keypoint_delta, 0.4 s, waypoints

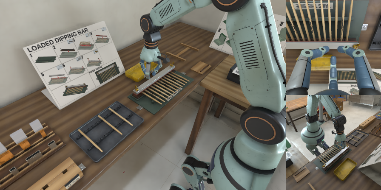R 41 532 730, 0 100 1, -95 0 -30, 27, tips 0 -21 147, 18 11 147, -18 11 146. Base. Camera 634, 1 68 73, 100 -2 0

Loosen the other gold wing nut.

R531500535492501463510501536t500501500i499500500m501499501 B500500500
